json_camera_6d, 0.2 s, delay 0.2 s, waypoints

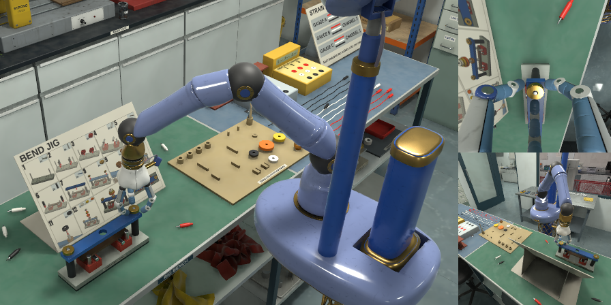R -269 153 1653, -8 82 56, 33 55 -76, 39, tips 0 -27 146, 24 14 146, -24 14 146. Base. Camera 1218, 5 -81 -58
{"arm": {"position": [-0.269, 0.153, 1.653], "rotation": [0.941, -0.129, 0.313, 0.330, 0.554, -0.764], "gripper": 0.039, "thumb": [0.000, -0.027, 0.146], "index": [0.024, 0.014, 0.146], "middle": [-0.024, 0.014, 0.146]}, "base": [0.000, 0.000, 0.000]}

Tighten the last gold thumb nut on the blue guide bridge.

{"arm": {"position": [-0.269, 0.153, 1.652], "rotation": [0.598, -0.413, 0.687, 0.798, 0.391, -0.459], "gripper": 0.039, "thumb": [0.000, -0.027, 0.147], "index": [0.023, 0.014, 0.147], "middle": [-0.024, 0.014, 0.146]}, "base": [0.000, 0.000, 0.000]}
